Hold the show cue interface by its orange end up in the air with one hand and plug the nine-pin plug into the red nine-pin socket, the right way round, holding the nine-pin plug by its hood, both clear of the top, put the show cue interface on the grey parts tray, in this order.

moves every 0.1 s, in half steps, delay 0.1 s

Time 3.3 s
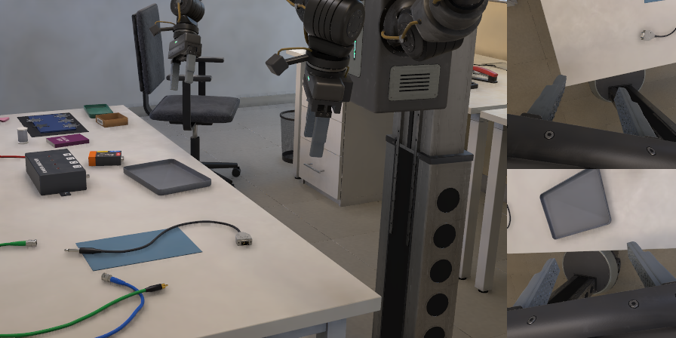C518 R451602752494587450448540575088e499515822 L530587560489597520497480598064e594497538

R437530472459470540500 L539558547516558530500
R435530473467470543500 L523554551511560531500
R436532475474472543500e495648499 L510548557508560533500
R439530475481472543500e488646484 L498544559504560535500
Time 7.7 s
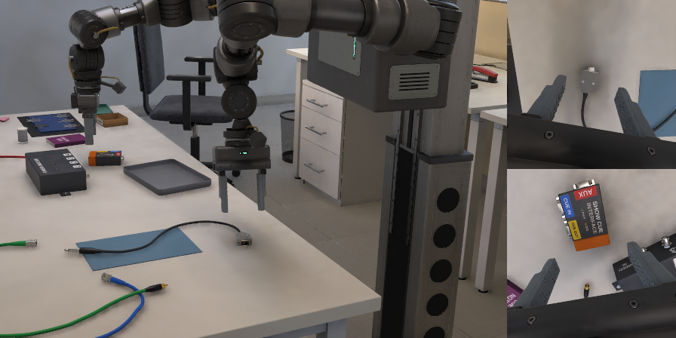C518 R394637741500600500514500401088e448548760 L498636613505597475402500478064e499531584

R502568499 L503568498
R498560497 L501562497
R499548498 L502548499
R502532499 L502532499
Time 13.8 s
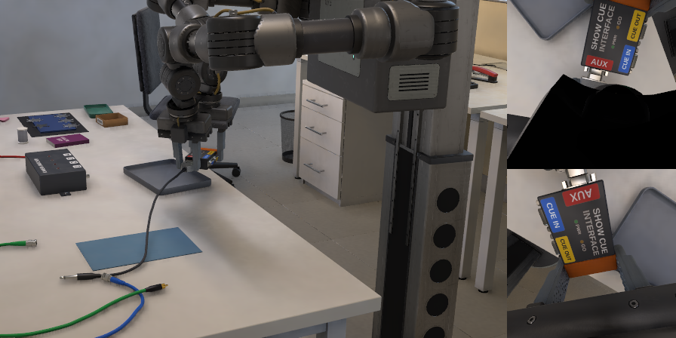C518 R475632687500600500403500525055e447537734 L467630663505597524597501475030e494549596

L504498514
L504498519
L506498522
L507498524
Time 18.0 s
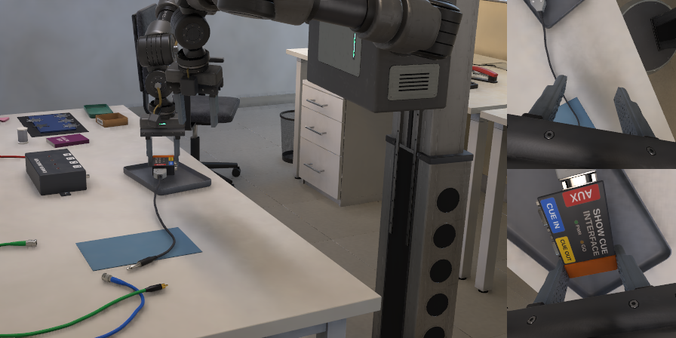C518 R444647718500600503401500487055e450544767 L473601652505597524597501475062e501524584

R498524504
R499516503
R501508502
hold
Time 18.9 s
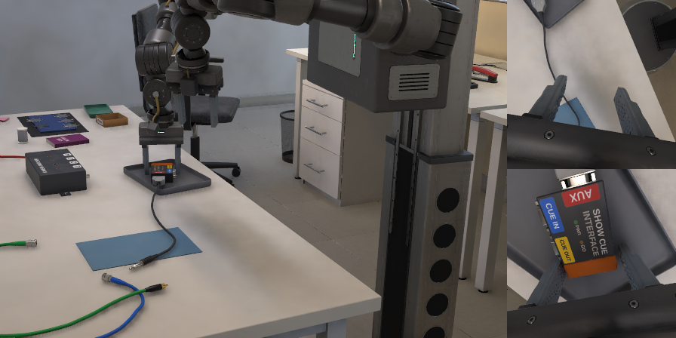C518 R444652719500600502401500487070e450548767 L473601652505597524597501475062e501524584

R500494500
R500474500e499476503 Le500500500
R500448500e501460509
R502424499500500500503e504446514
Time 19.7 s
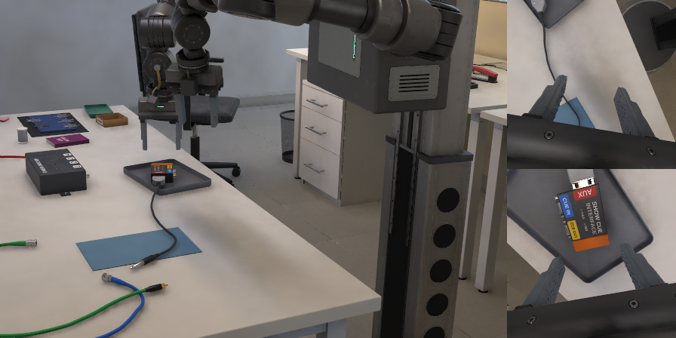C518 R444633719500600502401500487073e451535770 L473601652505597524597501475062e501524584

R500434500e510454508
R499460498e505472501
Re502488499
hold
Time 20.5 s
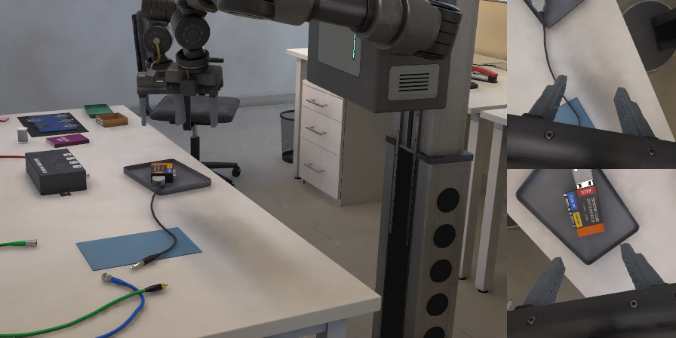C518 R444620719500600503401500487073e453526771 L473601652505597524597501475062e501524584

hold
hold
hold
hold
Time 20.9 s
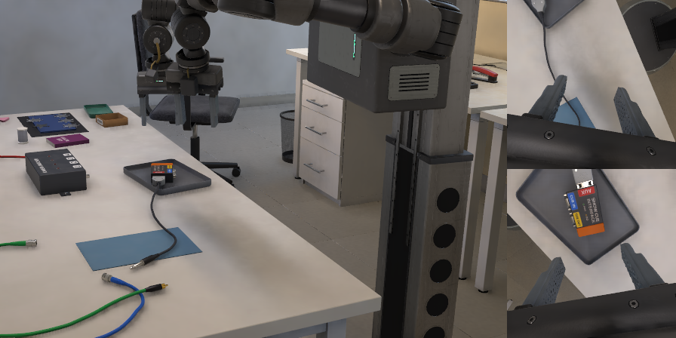C518 R444620719500600503401500487073e453526771 L473601652505597524597501475062e501524584

hold
hold
hold
hold
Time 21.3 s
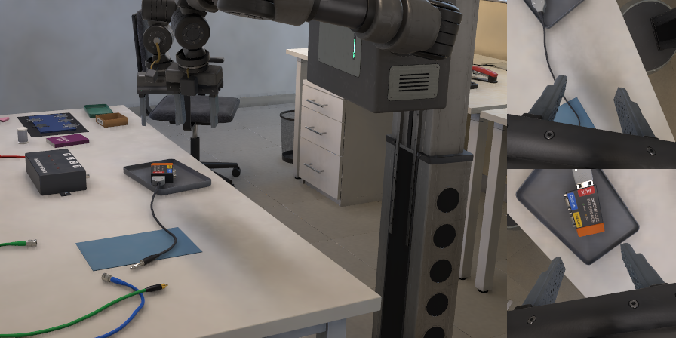C518 R444620719500600503401500487073e453526771 L473601652505597524597501475062e501524584

done
